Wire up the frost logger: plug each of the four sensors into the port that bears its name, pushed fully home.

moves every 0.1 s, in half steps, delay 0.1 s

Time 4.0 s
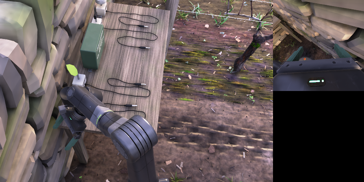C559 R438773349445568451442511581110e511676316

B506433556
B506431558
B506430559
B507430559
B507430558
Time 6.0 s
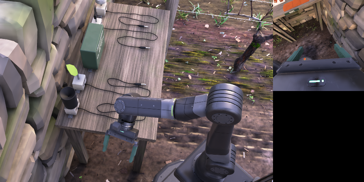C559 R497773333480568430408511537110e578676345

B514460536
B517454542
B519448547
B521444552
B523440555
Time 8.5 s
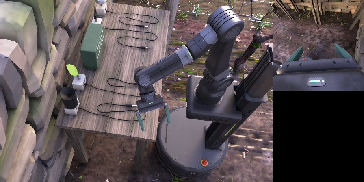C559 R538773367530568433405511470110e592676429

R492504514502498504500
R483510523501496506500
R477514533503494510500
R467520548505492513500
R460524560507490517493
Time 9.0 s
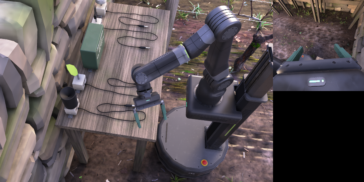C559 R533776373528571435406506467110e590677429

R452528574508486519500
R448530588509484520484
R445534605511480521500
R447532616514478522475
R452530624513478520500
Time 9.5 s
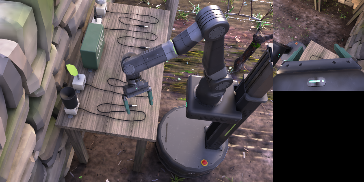C559 R521783393524579444411494455110e581679432

R458528628514476517465
R465526633515474515500
R471522634514474513471
R479518637513474511500
R486516637514474508493
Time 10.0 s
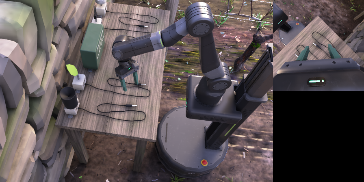C559 R509791431522589460427488433066e571683440

R493512638513472507500
R501510640512472505497
R509510641511472503500
R516512639512470500500
R523512638510470497500
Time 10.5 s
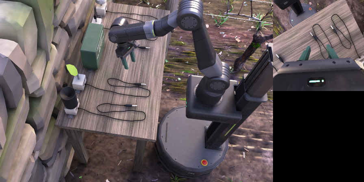C559 R508794469526593475447492416056e565688452

R532514638509470495500
R538516637506472494500
R544520631505472493500
R546524623504474491500
R549528610502476492500
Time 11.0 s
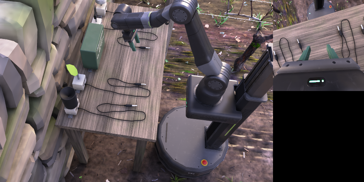C559 R516799502535593487468498405056e560693466

R547530595501478490500
R543530584501480490500
R540530569501484493500
R536528558499486494500
R531524545499488494500
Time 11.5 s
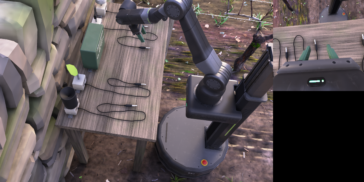C559 R529808529544590495488500401056e557700479

R524520532500492496500
R516512521501494497500
R511508512
hold
hold
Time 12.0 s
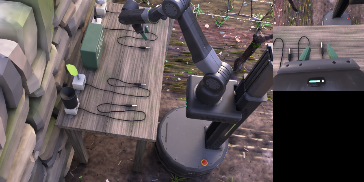C559 R533812536547588497494500400056e556704485

hold
hold
hold
R503496496
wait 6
R497514495500500500474
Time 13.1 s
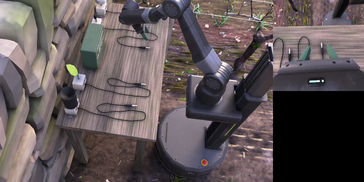C559 R533812536547588497494500400056e556704485

R493532490
R485554485
R482568485500498500500
R485576485
R489572488502498499500
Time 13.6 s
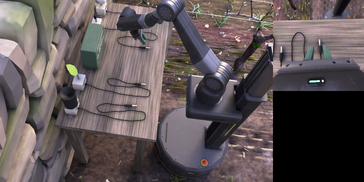C559 R530825533548588497495500400030e551710486

R493556492
R497536495
R501518497
hold
hold
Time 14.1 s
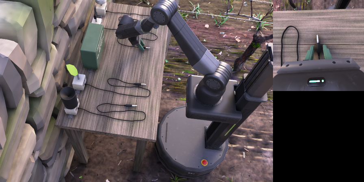C559 R529836532548588498495500400030e545718488

R501498497500500500470
hold
hold
hold
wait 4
R502492499
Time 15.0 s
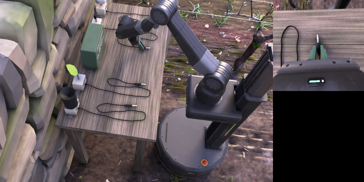C559 R528836532548587498495500400013e545718488

R501484497500502500500
R499472494501512502500
R496462489501524502500
R489452479500540500500
R479448470499556498500
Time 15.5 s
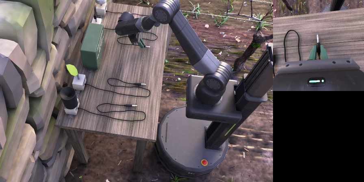C559 R528830531547588492483501401013e547715487

R471448459500570500500
R463452449500580500500
R459458441502584499500
R452462437501586497500
R449468432501586497500
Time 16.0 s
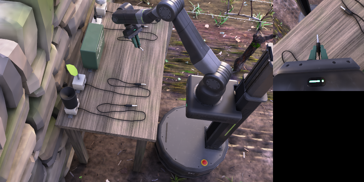C559 R519818520535588467429502430013e551710487

R448472433501586497500
R446478434501586497500
R445482437499588498500
R445488441499588498500
R446494447498586496500
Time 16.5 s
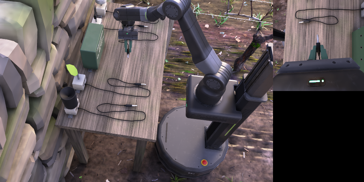C559 R503811501500587451401506510013e556702481

R447500456498586496500
R449506464499586498500
R451514472499586498500
R454518482499586498500
R459522491497586499500
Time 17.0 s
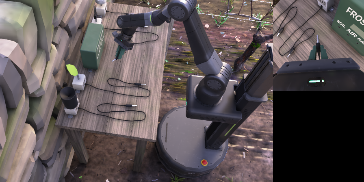C559 R489814491467587464438509578013e560696473

R462524498497582499500
R471522505500574500500
R476520506500562500500
R482516505500548500500
R486514503500534500500
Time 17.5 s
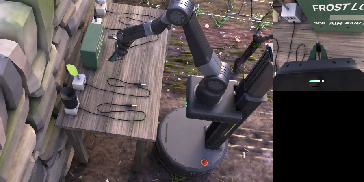C559 R480819492452587489496511599013e557695466

R490508503501520502500
R496504502
R500502500
R502500499
hold
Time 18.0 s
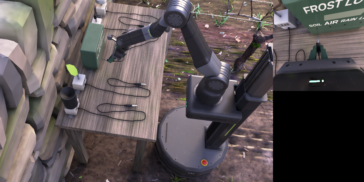C559 R478822493450587497513511599013e555696463

hold
hold
hold
R503498501
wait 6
R493500499
R484500500
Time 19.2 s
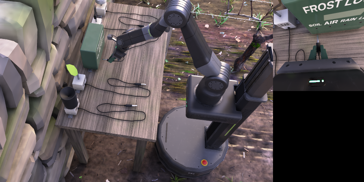C559 R478822493450587497513511599013e555696464

R482500501
R482498501
R484498500
R485498501
R487498500
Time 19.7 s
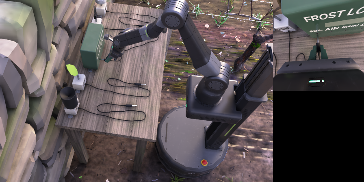C559 R473822493450587497513511599013e552698464

R488498500
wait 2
R502498499
hold
R500498500
R491498500
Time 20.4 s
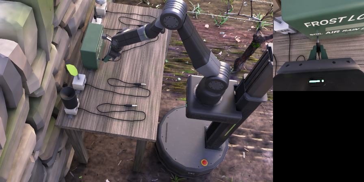C559 R470822493450587497513511599013e551700464

R480498502
R476498502
R474500503
R474500503
R470498503501502502500
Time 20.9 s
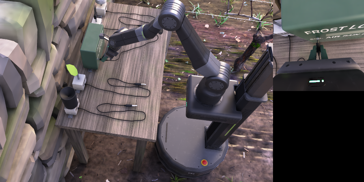C559 R467822494451587497513511599013e549701464

R474498503
R480498502
hold
R481498503
R489498501
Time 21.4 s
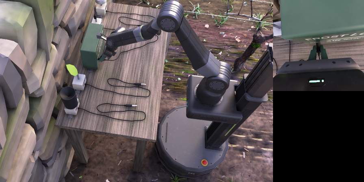C559 R464822494453588497513511599013e547703464

R496498502
R502498499
R504498500
hold
hold
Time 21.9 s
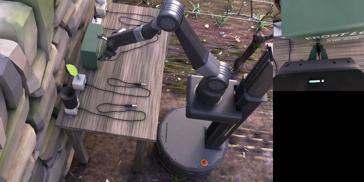C559 R464822494451587497513511599013e548702464

hold
hold
R506498499
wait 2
R507498501500500500517
hold
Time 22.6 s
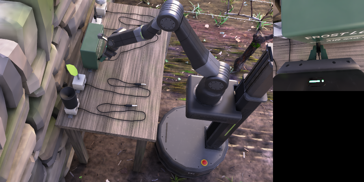C559 R464822494450587497513511599013e548702464

hold
hold
hold
hold
hold
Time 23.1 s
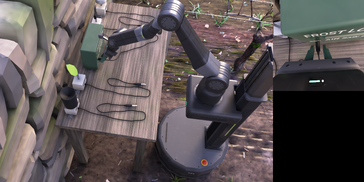C559 R465822495450587497513511599030e549702464

hold
hold
hold
R501498497
R498498496
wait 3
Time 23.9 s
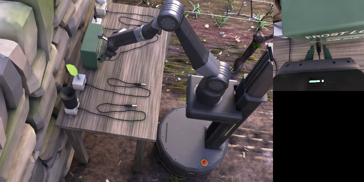C559 R465822494450587497513511599030e548702464

R506494499
R511488499
R519478497500496500500
R528470494500490500500
R543466488500476500500
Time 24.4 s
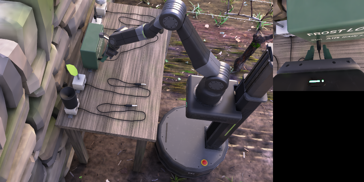C559 R467819494451587496511511599030e550700463

R556464481500462500500
R563468477500444500500
R568474470502428499500
R569482464503418501500
R571488459501414502506
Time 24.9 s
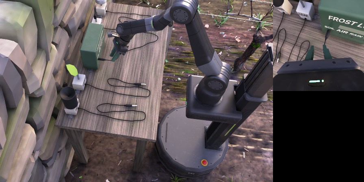C559 R483811488458587475464509593030e561693466

R573496454501412502500
R572500452501412502513
R569506451501412502500
R565512451501412502506
R561516453499412503500
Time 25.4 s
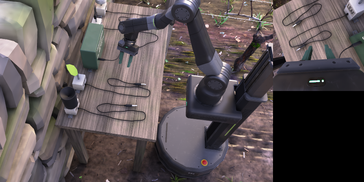C559 R501811476486587453408506538049e563692467

R557520453499412503505
R551522456498412505500
R547524461497412504500
R539526467497412504500
R533526473499412503500
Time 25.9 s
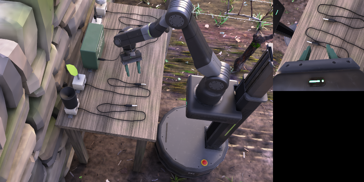C559 R515817465523586455409503458054e556695461

R528526480498414501500
R523526488498414501500
R515526494498418501500
R511520499498426501500
R508516502498440501500
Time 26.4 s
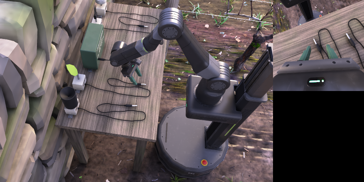C559 R520824461547586483466500406054e547701450

R505514504500454500500
R502510504500470500500
R501506502500484500500
R503502501501492502500
hold
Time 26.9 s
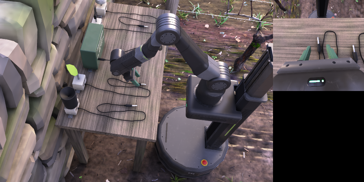C559 R521827462551586498496500400054e544703445

hold
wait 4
R501498502
hold
R503500501
hold
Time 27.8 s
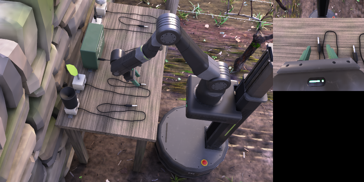C559 R521827462550587499498500400054e545703445

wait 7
R502506499500500500467
R502516499
R502526499
R502530499
R502528499500500500500
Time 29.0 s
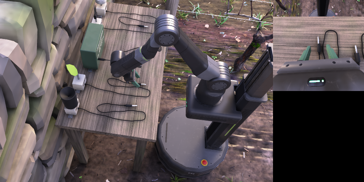C559 R521831462550586499498500400046e543705445

R502520499
R500510500
R500502500500500500500
hold
R503500501500500500479
